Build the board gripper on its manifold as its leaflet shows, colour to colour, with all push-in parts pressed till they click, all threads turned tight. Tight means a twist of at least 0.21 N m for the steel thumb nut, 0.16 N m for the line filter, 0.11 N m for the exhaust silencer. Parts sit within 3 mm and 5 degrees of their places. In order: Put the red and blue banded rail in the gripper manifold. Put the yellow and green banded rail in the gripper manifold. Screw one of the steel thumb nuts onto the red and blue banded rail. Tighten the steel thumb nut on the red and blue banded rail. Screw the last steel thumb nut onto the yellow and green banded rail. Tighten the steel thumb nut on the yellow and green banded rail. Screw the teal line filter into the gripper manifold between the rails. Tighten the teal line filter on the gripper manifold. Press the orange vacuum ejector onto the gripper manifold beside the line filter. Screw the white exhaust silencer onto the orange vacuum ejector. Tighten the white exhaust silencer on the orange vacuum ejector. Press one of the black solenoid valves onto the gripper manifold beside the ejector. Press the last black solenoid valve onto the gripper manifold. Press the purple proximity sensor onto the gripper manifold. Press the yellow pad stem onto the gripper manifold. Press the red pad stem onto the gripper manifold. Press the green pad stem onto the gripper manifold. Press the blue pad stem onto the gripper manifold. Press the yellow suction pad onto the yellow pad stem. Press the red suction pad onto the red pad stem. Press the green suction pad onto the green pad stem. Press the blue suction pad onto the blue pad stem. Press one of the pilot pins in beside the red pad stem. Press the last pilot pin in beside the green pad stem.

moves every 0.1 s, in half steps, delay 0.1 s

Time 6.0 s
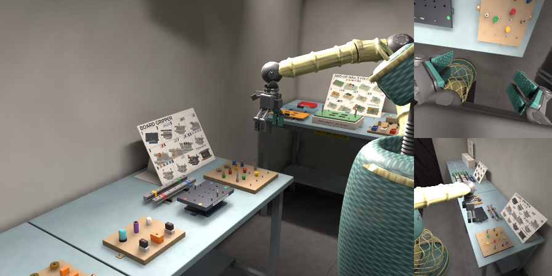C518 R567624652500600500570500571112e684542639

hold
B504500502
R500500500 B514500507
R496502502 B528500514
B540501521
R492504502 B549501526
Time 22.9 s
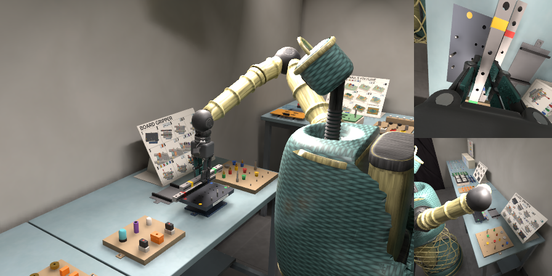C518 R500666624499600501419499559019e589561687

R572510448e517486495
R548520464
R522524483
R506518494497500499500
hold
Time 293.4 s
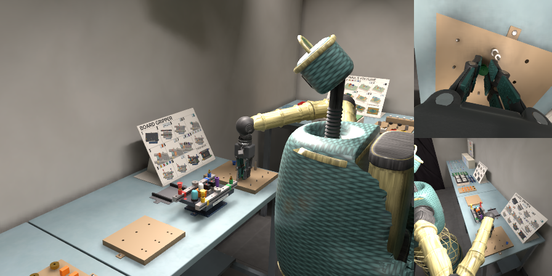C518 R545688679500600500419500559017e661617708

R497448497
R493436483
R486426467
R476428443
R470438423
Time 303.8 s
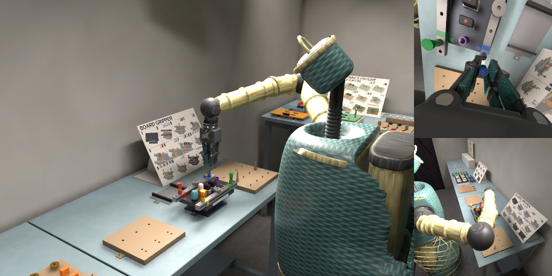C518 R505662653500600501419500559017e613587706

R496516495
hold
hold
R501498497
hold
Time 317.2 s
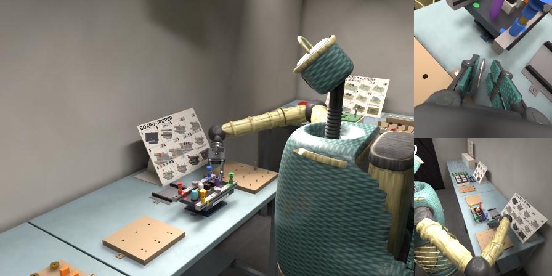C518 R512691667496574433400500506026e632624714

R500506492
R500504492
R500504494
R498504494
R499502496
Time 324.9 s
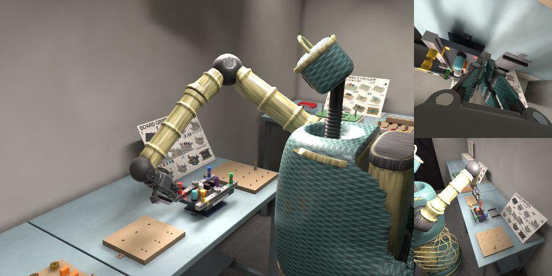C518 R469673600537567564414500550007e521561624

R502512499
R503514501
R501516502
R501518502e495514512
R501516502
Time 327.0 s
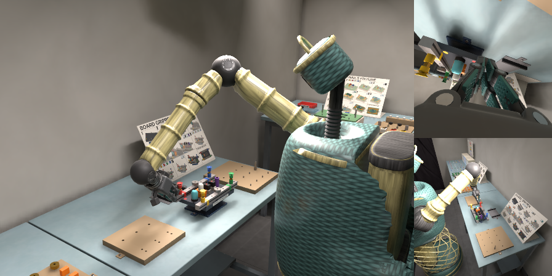C518 R469676600537568564413500550007e520562625

hold
R501502502
hold
hold
hold
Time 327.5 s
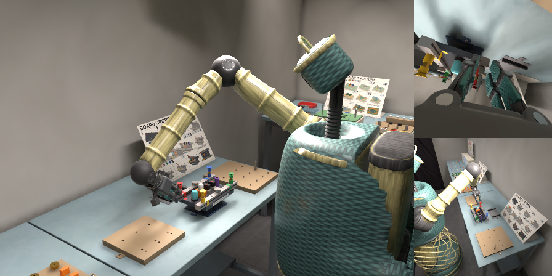C518 R469676601537567564413500550025e520562624

hold
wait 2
R498490492
R493478485
R490470480e502492493
R490466480
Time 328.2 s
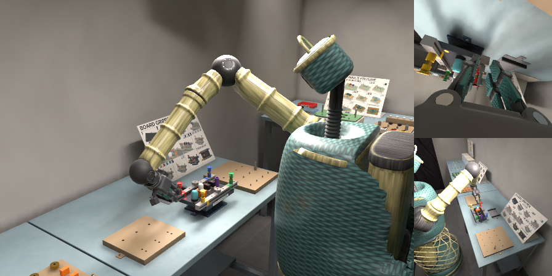C518 R469674599537567564413499550025e520561623

R492458488
R494448494
R499438503e523472507
R506438513498502501500
R522452531492502502500
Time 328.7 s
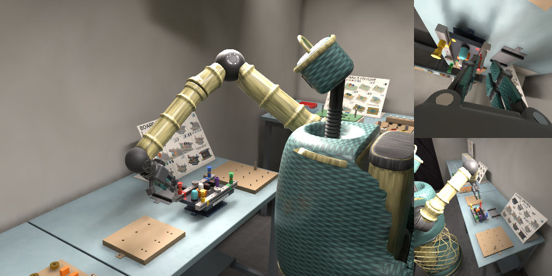C518 R467661596537567564413499550025e524555622

R539466545487502506500e560466567
R551472556483502512500e575470588
R557478562481504512500e586474595
R560486567481504512500e591480599
R563496568481504512500e594490601
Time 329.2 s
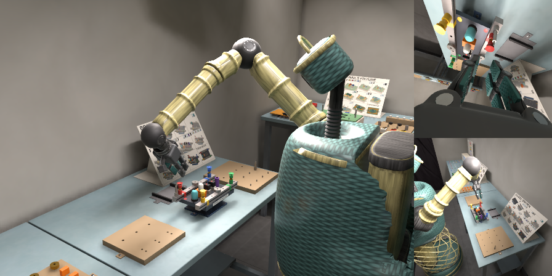C518 R477651609532577555414499552025e542546641

R564500572480502510500e600500601
R567504574480502510500e607508601
R567506576481504512500e612516599
R570506577481504512500e622522598
R572508578480504510500e629532592
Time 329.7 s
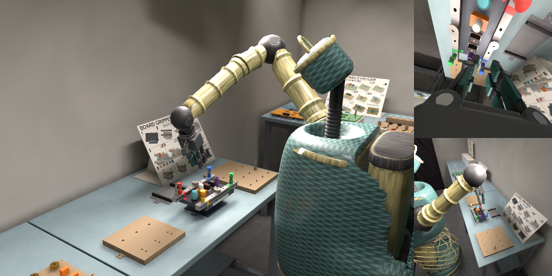C518 R495651629523589538416499554025e571547668

R570508579481504512500e636542588
R571508581481502512500e640550582
R570506579481502512500e644560575
R570510577482504510500e644570566
R567512576482504510500
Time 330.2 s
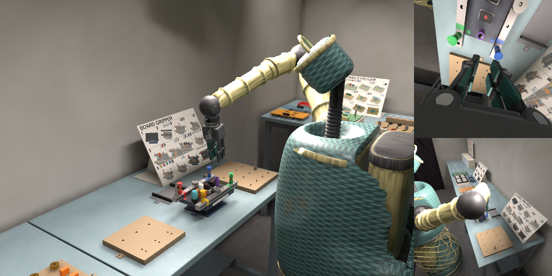C518 R515654651513597520417499556025e609559692

R565512576483502512500
R567512576483502512500e641594536
R567512576484502509500e630600527
R565514576488502508500e617596514
R562512573493502504500e600586505
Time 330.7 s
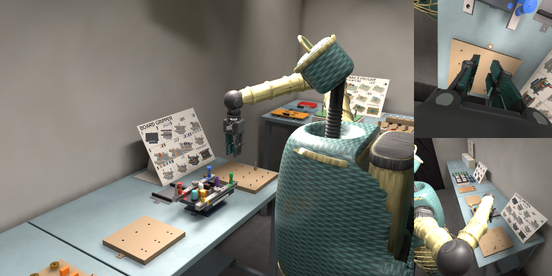C518 R534657672502600503419500558025e648584703

R562510571e584578499
R559510570e568570496
R555514569e559568494
R552516566e550566493
R549516562
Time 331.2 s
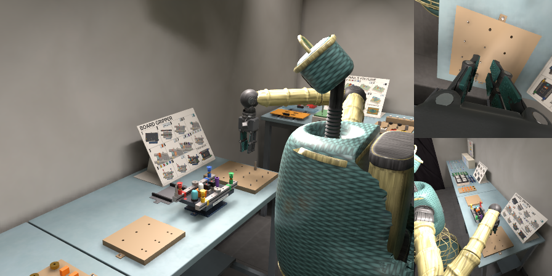C518 R551661692499600499419500559025e672607703

R543514558
R540514555
R533518544
R525524534
R512530519
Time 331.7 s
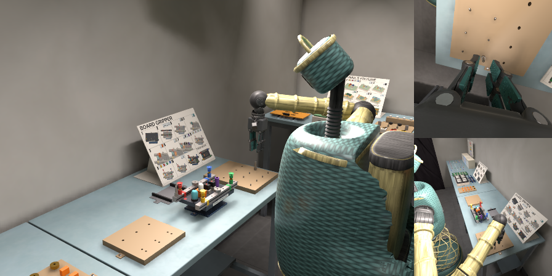C518 R563666707499600499419500559025e683623700

R504536505
R499534498
R499528498
R500514500
R500504500
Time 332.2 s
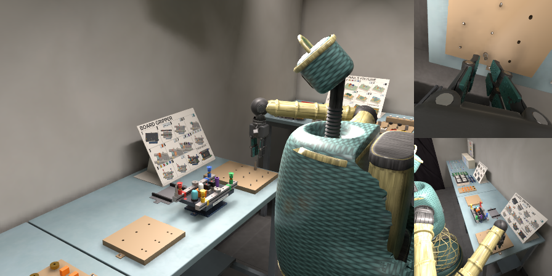C518 R565675710500600499419500559025e684627699

hold
hold
R499510498
R497522499
R498534501
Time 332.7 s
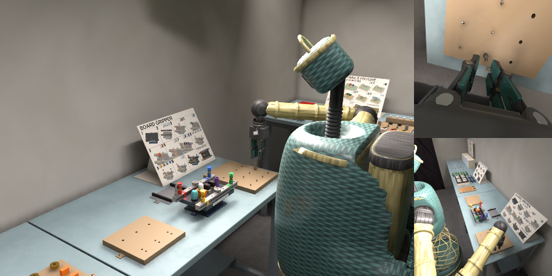C518 R565677710500600499419500559025e685628699

R498542501
R500544500
R499542498
R499532498
R499522498
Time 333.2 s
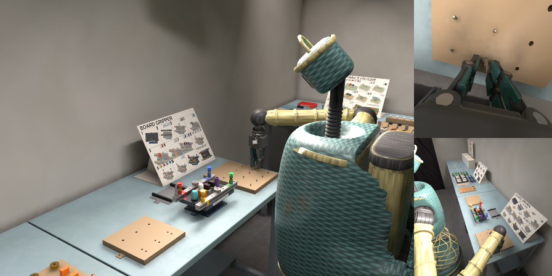C518 R565689710500600499419501559025e684629699

R499510498
hold
hold
R500500500500500500475
hold
hold
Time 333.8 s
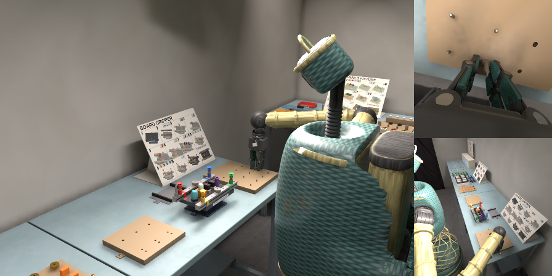C518 R564691711500600499419500559025e684629699

hold
hold
hold
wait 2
R499482498
R498464494
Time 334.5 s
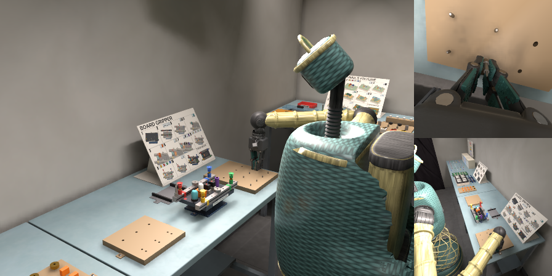C518 R565691711500600499419500559011e684629699

R492452480
R481448460
R469452434
R461456416
R457460407
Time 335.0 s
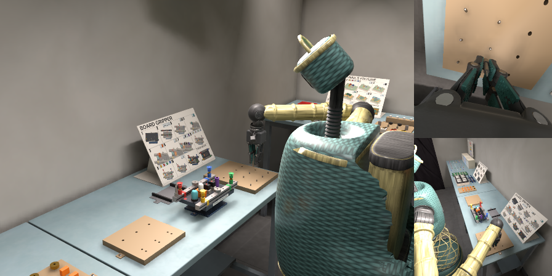C518 R560678700500600500419500559011e681623701

R456464405
R456470405e440428510
R455472403e433428508
R457476402e430424505
R457480400e421422501
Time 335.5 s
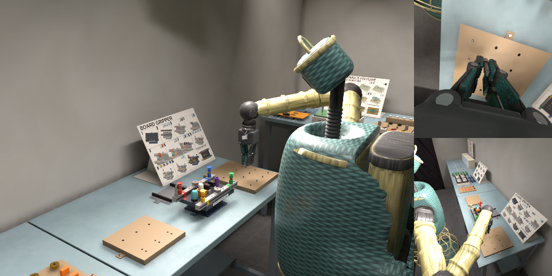C518 R548670674501600500419500559011e665602704

R455484401e413424497
R455488403e410426492
R457496409498498501500e409436490
R463506419e416450492
R475516447
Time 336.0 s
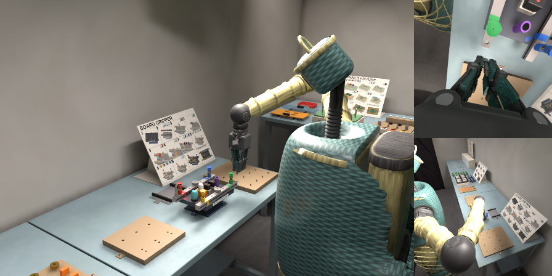C518 R536667648501600501419500559011e641581703

R488522474
R497516490
hold
hold
hold
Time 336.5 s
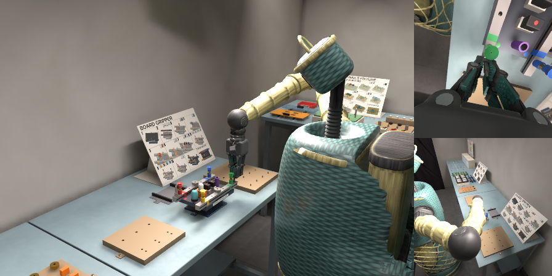C518 R533671643500600500419500559011e632577702

R498502501
R498504501
R500506500
R499508498501502502500
R499510498
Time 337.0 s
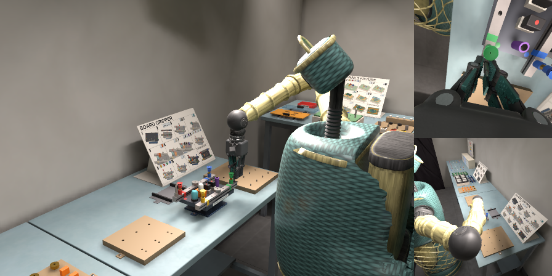C518 R533672643500600500419500559011e631577702

R500510500500500500500
R499508498
R499504498
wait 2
R499504498
R499508498
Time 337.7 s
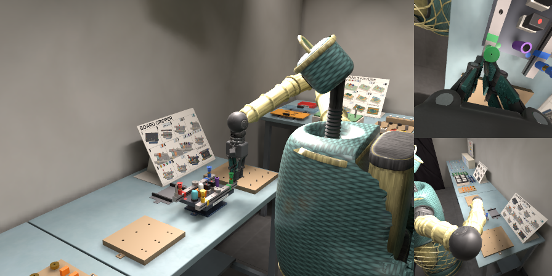C518 R533673643500600500419500559011e631577703

R499512498
R499512498
R499514498
R499516498
R500518500
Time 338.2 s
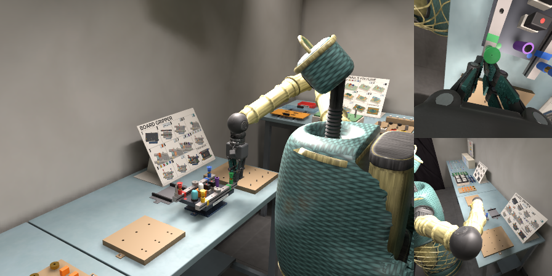C518 R533675643499600500419500559011e630578703

R499516498
R499520498
R499524498e487510506
R498500501500500500500
hold
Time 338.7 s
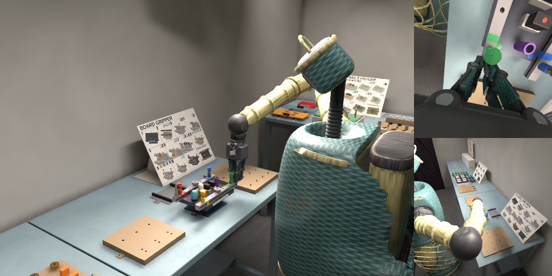C518 R533676643499600499419499559011e630579703

hold
R497500499502500499500
hold
hold
R499498498
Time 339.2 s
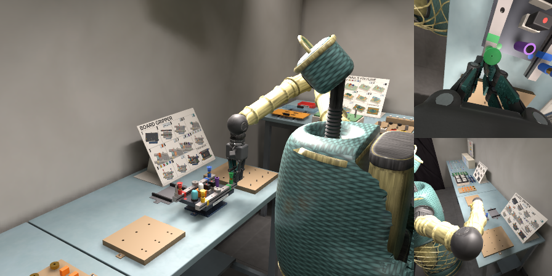C518 R533676643500600500419500559011e630579703

R499496498
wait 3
R499498498500500500513
R499500498
hold
R500500500
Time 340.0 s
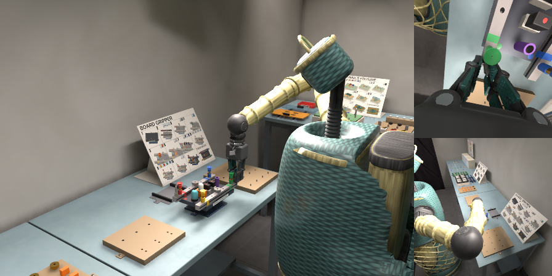C518 R533676643500600500419500559024e630578703

hold
hold
hold
hold
R500480500
R501456497500500500511
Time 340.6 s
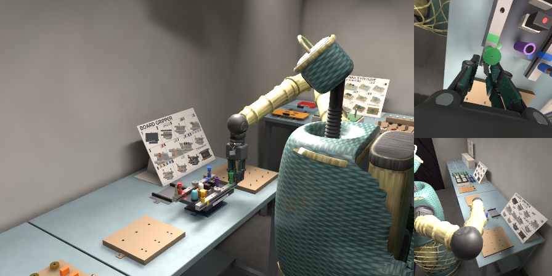C518 R533676643500600500419500559025e630578703

R507428496
R512408492500500500540
R523398487500500500540e547476481
R536400481501500497540e552482484
R548410473499500498540
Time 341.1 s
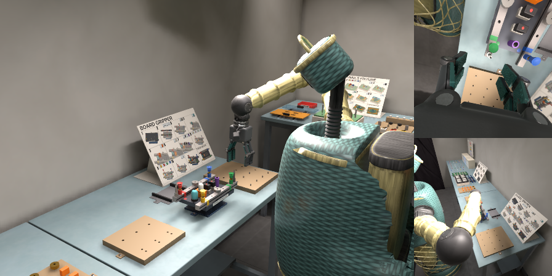C518 R537653641499600500419499559084e640573699

R553426469
R548454473
R537480478
R519496488
R505500496
